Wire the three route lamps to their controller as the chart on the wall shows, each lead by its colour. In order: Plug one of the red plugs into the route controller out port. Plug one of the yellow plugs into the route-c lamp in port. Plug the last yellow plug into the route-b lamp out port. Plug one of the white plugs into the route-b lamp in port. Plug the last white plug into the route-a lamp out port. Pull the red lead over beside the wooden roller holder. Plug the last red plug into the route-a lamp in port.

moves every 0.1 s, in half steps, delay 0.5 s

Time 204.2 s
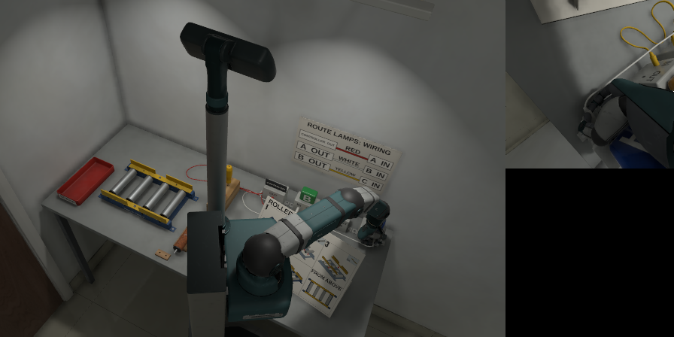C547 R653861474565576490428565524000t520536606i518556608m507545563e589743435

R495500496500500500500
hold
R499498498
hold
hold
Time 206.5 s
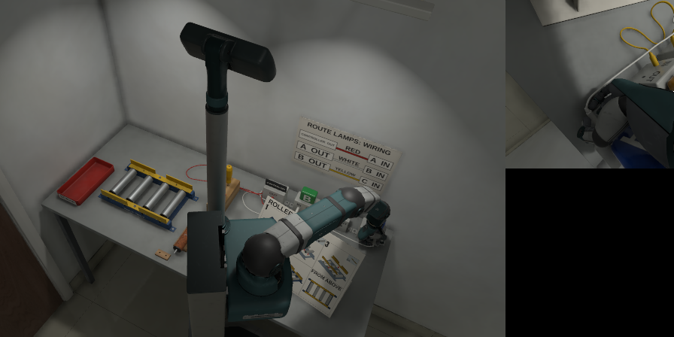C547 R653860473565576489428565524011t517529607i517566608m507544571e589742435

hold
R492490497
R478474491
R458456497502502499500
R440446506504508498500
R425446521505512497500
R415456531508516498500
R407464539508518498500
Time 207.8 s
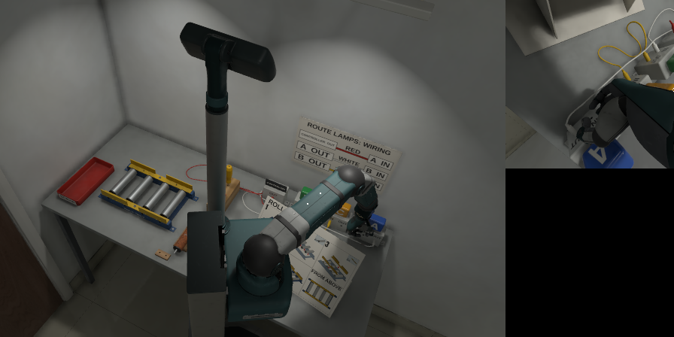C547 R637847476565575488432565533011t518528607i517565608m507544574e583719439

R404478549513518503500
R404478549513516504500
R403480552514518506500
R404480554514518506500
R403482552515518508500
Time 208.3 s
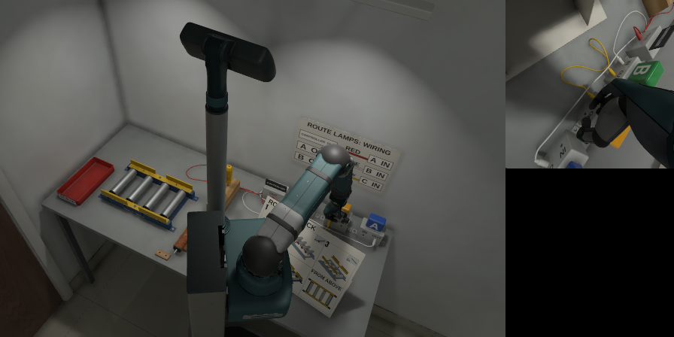C547 R611840487564576485439561550011t518528607i517565608m507544574e569707447

R404482554516518510500
R405484556516520510500
R406486558515520512500
R407488559516522514500
R408492561516522514500
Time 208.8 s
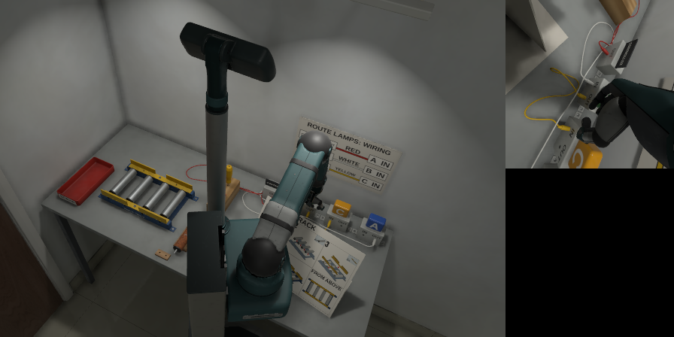C547 R586835500558580485446551567011t518528607i517565608m507544574e555700452

R409498563515524517500
R413502563516524519500
R418510563516526519500
R424516562515526521500
R433526562515526521500
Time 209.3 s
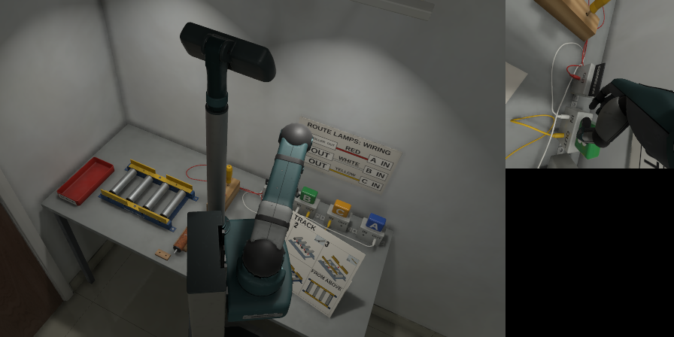C547 R562831515547587487456536582011t518528607i517565608m507544574e541698456

R441532560515526521500
R446542561514526522500
R450552564514526522500
R460560561510524520500
R469566554508518516500
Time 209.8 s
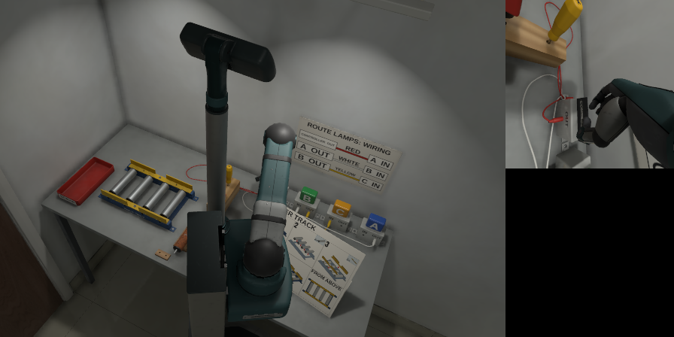C547 R540833532529595491472517594011t518528607i517565608m507544574e531704461

R481560541507510510500
R489548526505504504500
R496530513
R498514505503500501500
hold
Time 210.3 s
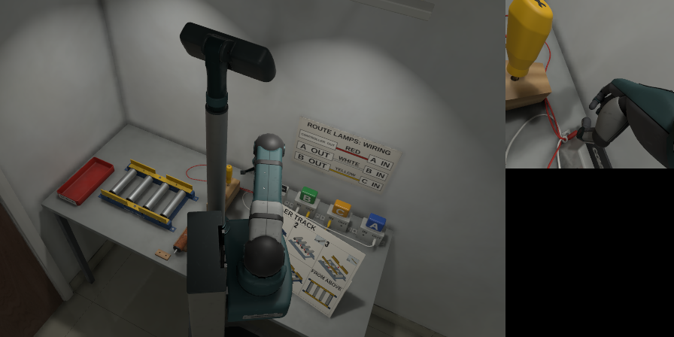C547 R526844549508600497493504600011t518528607i517565608m507544574e525721467

hold
R501498497t500501500i500499500
R502502490501498497500t500502499i500498499
R504508482500494496500t500507497i501494497m500500498
R505514470499492494500t500502499i500498499m499500500
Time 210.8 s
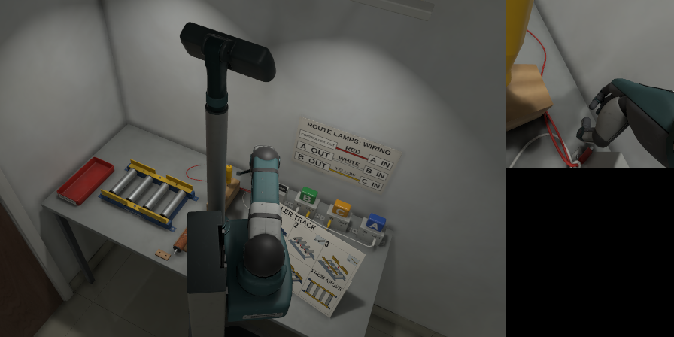C547 R523855555503600499498501600011t518528607i517565608m507544574e524736469

R506516463501492493500t501505498i501495498m500500498
R510520459501492493500t500499501i500500501m500500501
R512520458501492493500t500503499i500496499m500500498
R511520461501494493500t499497502i499503502m500500502
R511520465500496496500
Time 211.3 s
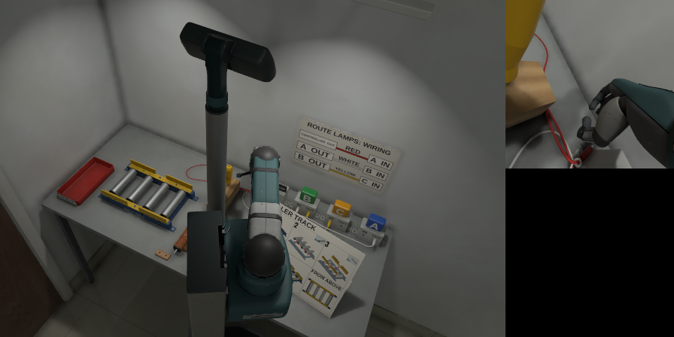C547 R523856554505600500496500600007t518531605i518563607m507544574e524735469

R511518474
R510512484
R504506491
hold
hold
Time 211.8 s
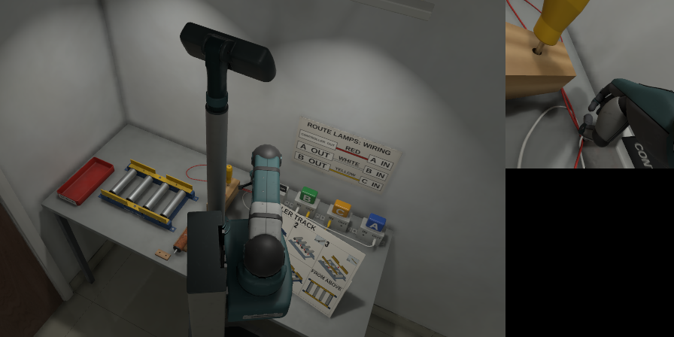C547 R526861543511599502489500599003t518534605i518559606m506544572e525733468

hold
R500504500
R499508498
R499512498502498499500
R499514498
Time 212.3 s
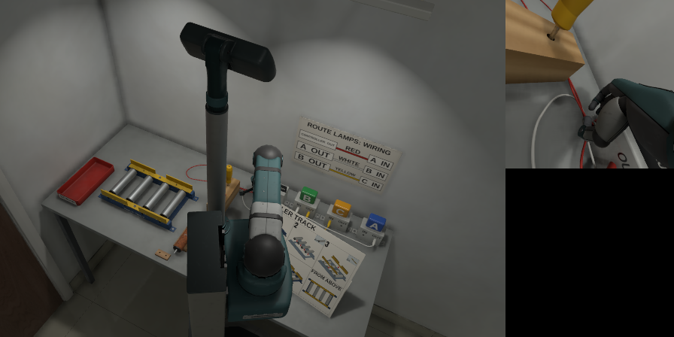C547 R527864539512599501489500599007t517531606i518563608m506544575e526733468

R499514498
R499510498
hold
hold
Rt501505500i501495500
hold
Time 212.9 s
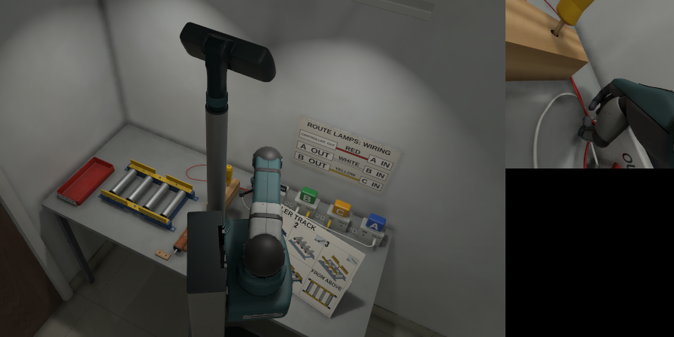C547 R527866539513599502488499599007t517531606i518563608m506544575e525736469

Rt500504500i500495500
Ri500495500
Rt500501500i501495500
Rt500501500i501495500
Rt500497500i501495499
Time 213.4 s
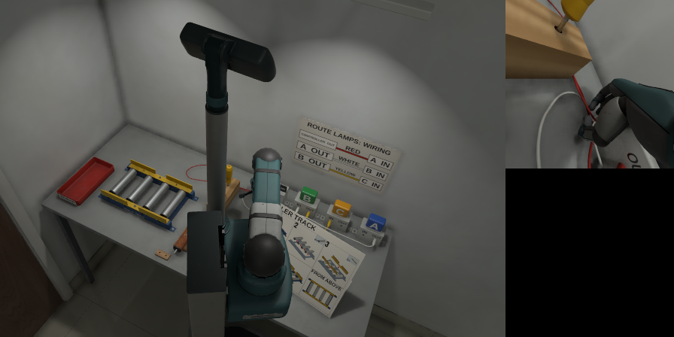C547 R527867539513599502488499599004t518533607i518560608m506544575e525737469

Ri500495499
Ri500495498
Rt500502499i500499499
Rt500506498i501498498m500500497
Rt500506498i501497498
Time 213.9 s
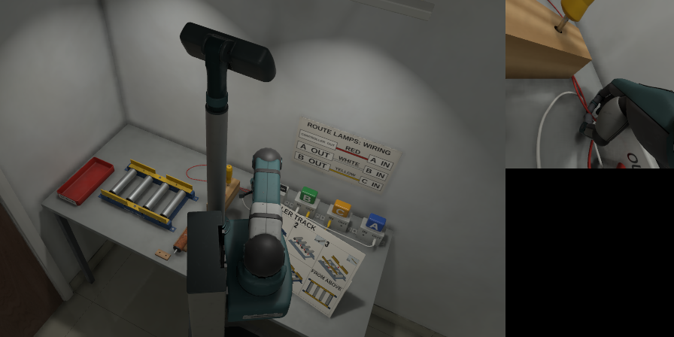C547 R527867539513599502488499599000t518536607i519553608m506544575e525737469

Rm500500497
Rt500505498i500496498m500500497
Rm500500497
Rm500500497
Rm500500497
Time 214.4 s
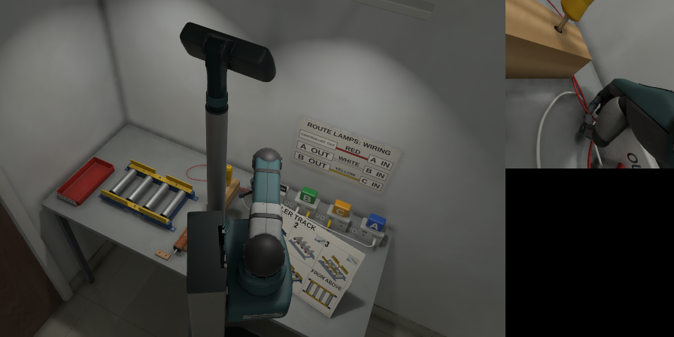C547 R527867539513599502488499599000t518535606i520551608m507544573e525737469

hold
R495496507499496498500t500499501i500504500m499500500
R489494517498494496500t498488503i497518502m500499503
R483492529497488495500t498480503i497523502m500498505
R478490536496486493500i497521501
R477492534496486493500t499489501i498513500m500501504
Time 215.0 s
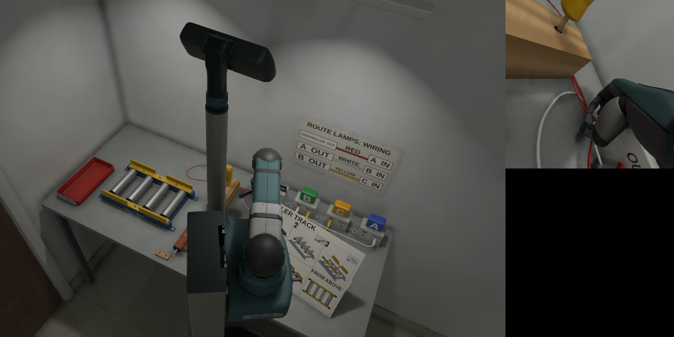C547 R527867539513599502488499599000t518536606i519551608m507544567e525737469

R481494528497488495500t499495499
R490496516500492496500t500498499
hold
R500500500
hold
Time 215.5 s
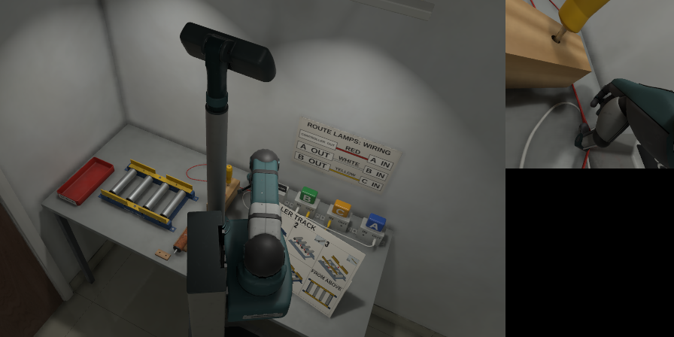C547 R524865546517598501479502598027t516517609i516575610m506542572e523738469

R500498500
R503482496501504502500
R505466493500506504500
R511458486502512508500
R514462479503516510500
R512472480503516510500
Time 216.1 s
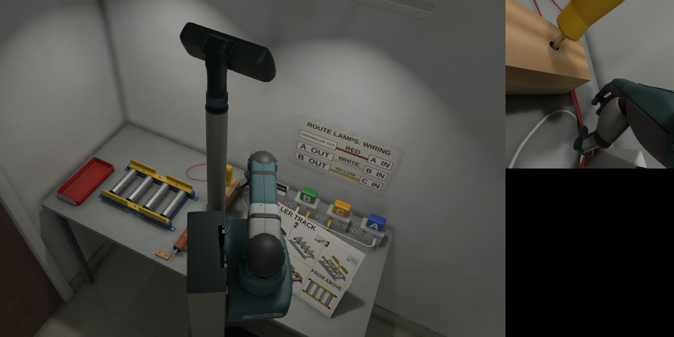C547 R522865549520598501475504597032t516514609i515579610m506544574e522740469

R511482486501512506500
R507490492
R503496496
hold
hold
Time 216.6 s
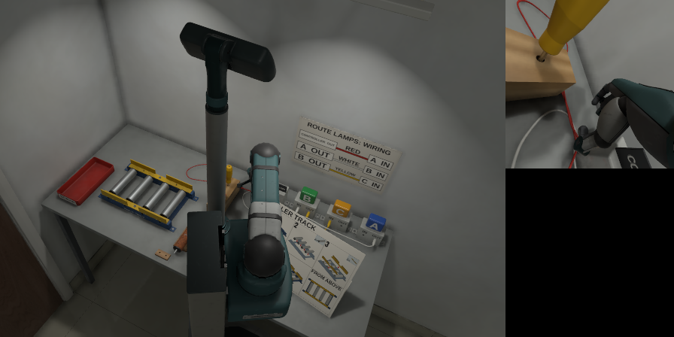C547 R524857545514599502484500599032t516514609i515579610m506544574e523731468

Rt500500501i500501502
Rt501496507i499507508
Rt502488514i499516514
Rt499479513i500520511
Rt498480507i501514505
Rt500488501
Rt500494499i501504500
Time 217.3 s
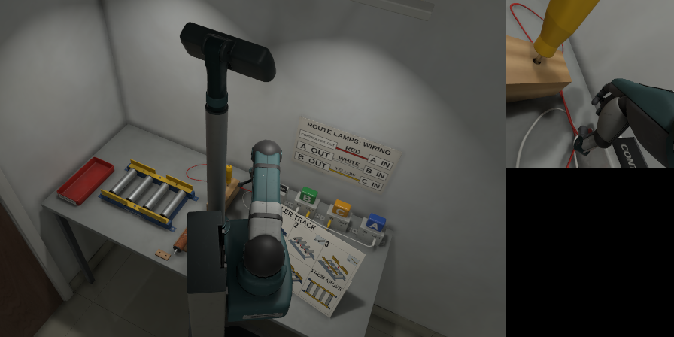C547 R525855544512599502488500599033t516514609i515580611m506544574e524728468

hold
hold
hold
R501502497t499511501i499489501
R502504495i499487501
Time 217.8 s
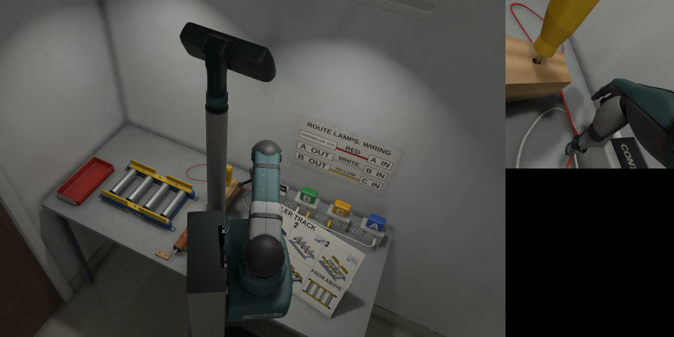C547 R525855544512599502488500599069t516490624i515603624m506544574e524728468

R501508493t500514500i500487500
R502512490t500512500i500490500
R503516489t500513500i500488500
R503516489t500514500i500488500
R503518487t500512500i500489500
R503518487t500510500i500488500
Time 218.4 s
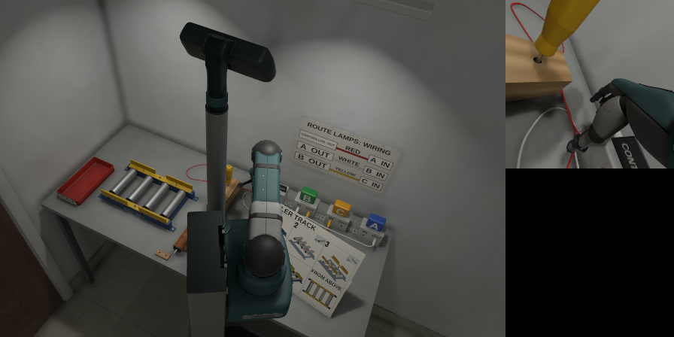C547 R525855543512599501488500599057t515496624i515594626m506544574e524728468

R503518492t500509500i500488500
R502514495t500509500i500489500
R501510497t500509500i500494500
R499506498t500500499i500497499
R500504500t500504499i501492498m500500499
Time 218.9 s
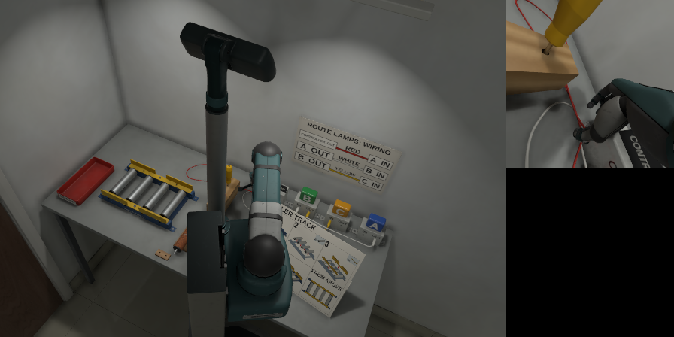C547 R525859541512599501488500599029t515516624i515576626m506544574e525730468

Rt500503500i500499500m500500501
Rt500503501m500500501
Rt500503501i500498501
Rt500504500
Rt500506500i501494500
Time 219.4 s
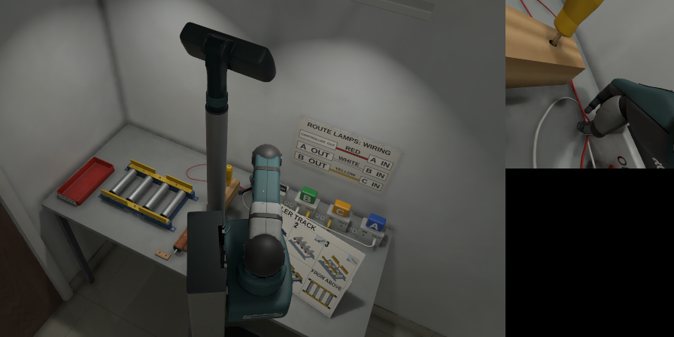C547 R526863540512599501488500599010t515528624i515562625m506544574e525733468

Rt500506500i501494500
Rt500505500i501494500
Rt500505500i501494499
Rt500505500i501493498
Rt500506499
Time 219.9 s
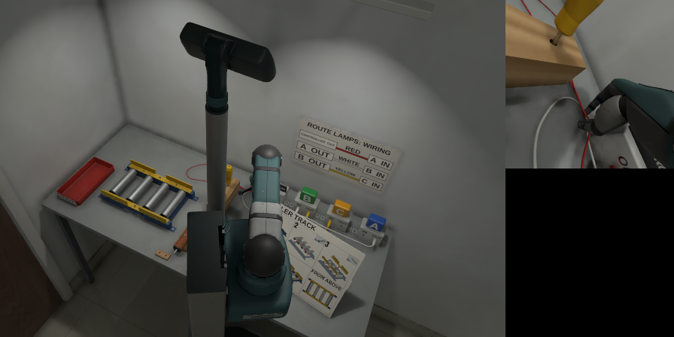C547 R526863540512599501488500599004t515532625i516558626m507544575e525733468

Rt500507499
Rt500507498m500500499
Rt500511496i501491497m500500497
Rt501514495i502487495
Rm500500497
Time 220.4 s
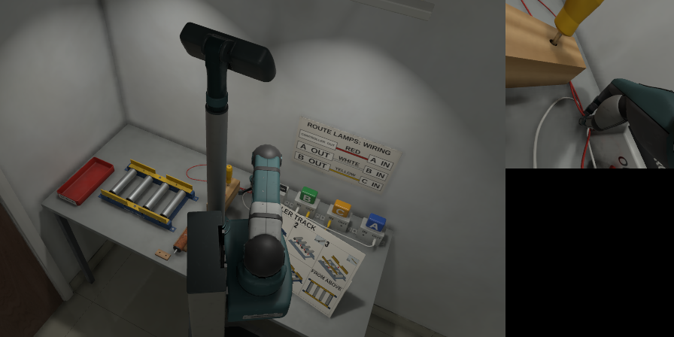C547 R526863540512599501488500599000t515538625i517552626m507544575e525733468

Rm500500497
R498498501m500500497
R496498505499498498500m500500497
R493496508499494498500m500500497
R490496512498494496500m500500497
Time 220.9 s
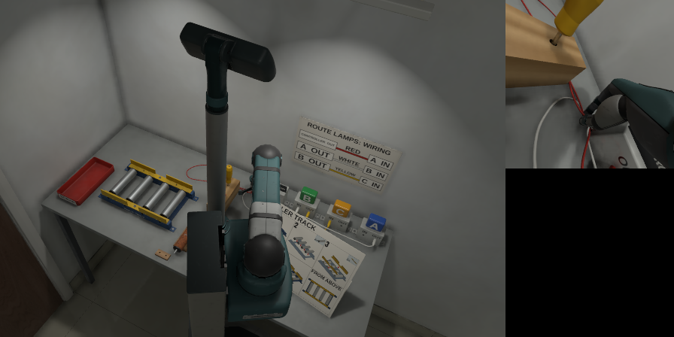C547 R526863540512599501488500599000t515539625i516552626m507544572e525733468

R488496515500492496500m500500497
R487496518500490496500m500500497
R485494519499490494500
R485496519498490496500m500501498
R488498515498492496500
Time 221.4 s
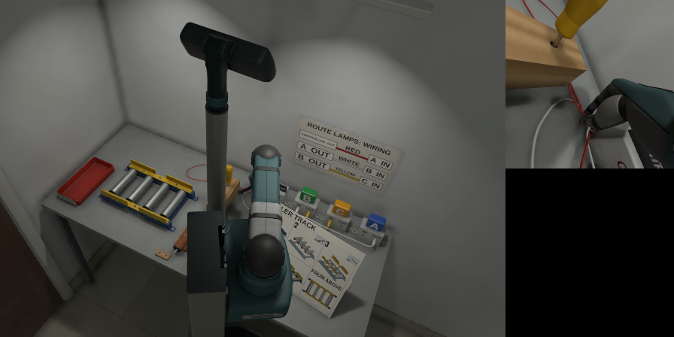C547 R525863541514599501485501599000t515539625i516552626m507544567e524733468

R489498513498494496500
R491498509501494497500
R493498508
R496500505500498500500
hold
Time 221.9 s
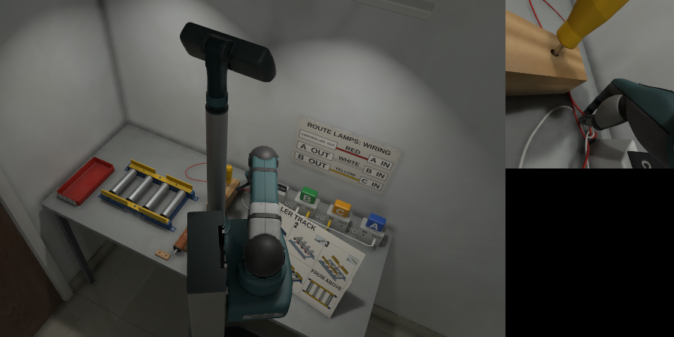C547 R522862546518598501477503597000t515539625i516552626m507544563e522735469

hold
hold
hold
hold
R498496496498502501500
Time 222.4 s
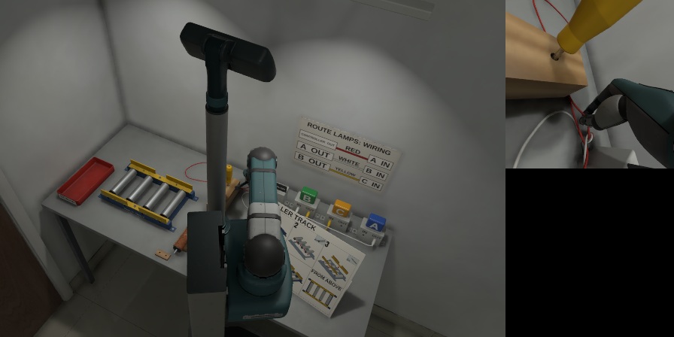C547 R520862547519598501474504597000t515539625i516552626m507545563e521736469

R497494490499504503500
R495494482497506504500
R496494475494508505500
R495492469492510506500
R496490466490510507500
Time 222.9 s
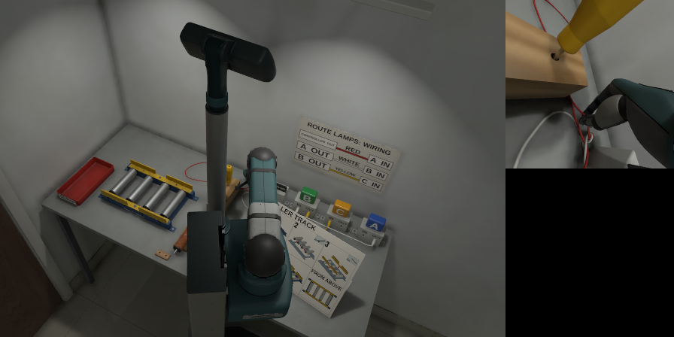C547 R520862547519598501474504597000t515539625i516552626m507545563e521736469

R497492463488512508500
R498490465488512508500
R500492464488514508500
R500492466488514506500
R502494465486514507500
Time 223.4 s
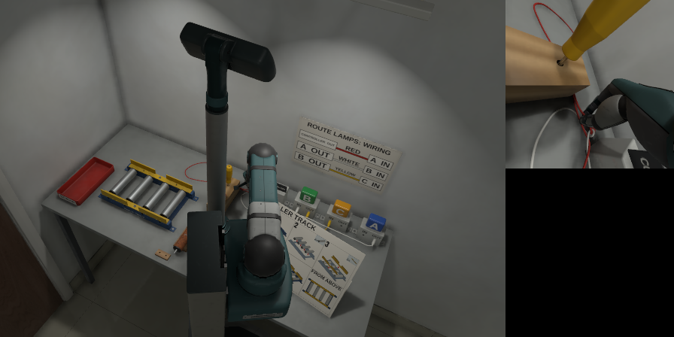C547 R519860541514599496481507598000t515539625i516552626m507545563e521732468

R505492466488514506500
R506494463485514506500
R507494465485514506500
R509494466485514506500
R512496467485516506500
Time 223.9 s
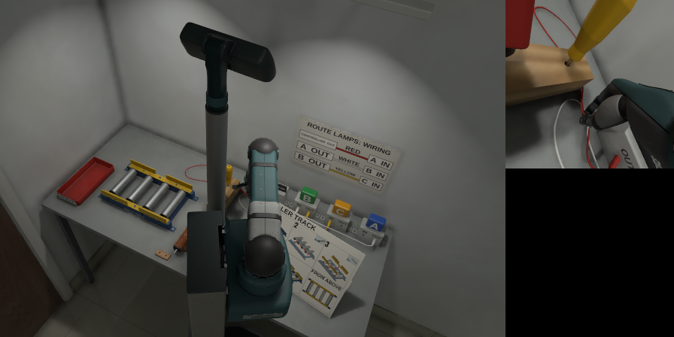C547 R518858532506599484491516598000t515539625i516552626m507545563e521725468

R514496470487514505500
R511496474486512503500
R510496479488508502500
R508498485492506502500
hold
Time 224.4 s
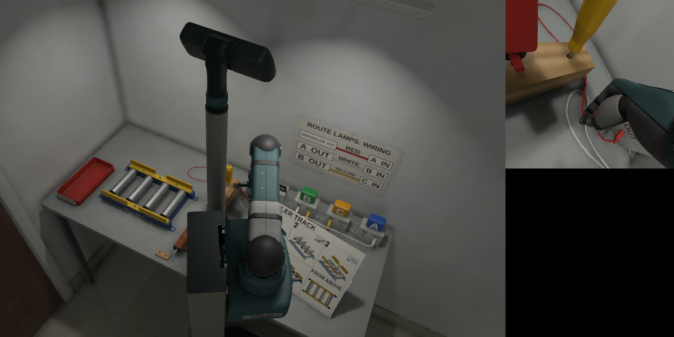C547 R520856522498596472503529596000t515539625i516552626m507545563e522720467

hold
hold
hold
hold
R501490497
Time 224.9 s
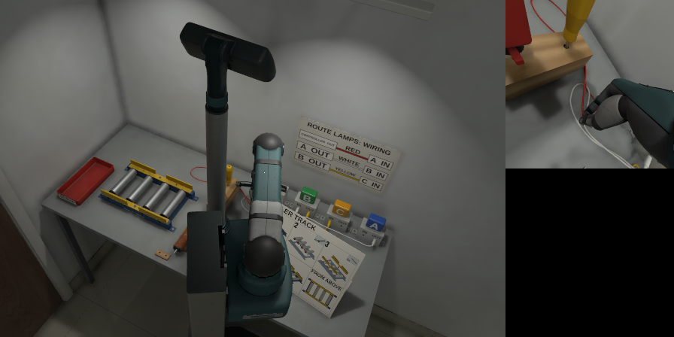C547 R522855516493593463511538592000t515539625i516552626m507545563e524718466

R499478494497498499500
R495466489497496499500
R491462482496494500500
R488460472493492499500
R485462463493492499500
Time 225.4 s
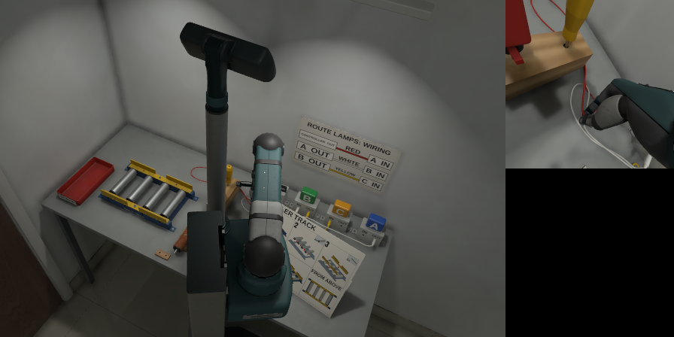C547 R522855516493593463511538592000t515539625i516552626m507545563e525718466

R482470456495492498500
R480480452496490500500
R480490447496490500500
R479496446497492499500
R479504446499492498500
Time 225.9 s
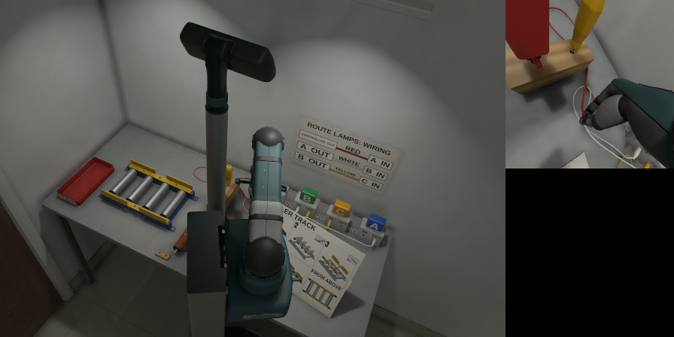C547 R520846511496591459507541591000t515539625i516552626m507545563e523710464

R480510447500492500500
R481520449502492499500
R481526454504494500500
R477534460507494501500
R472540467510494502500
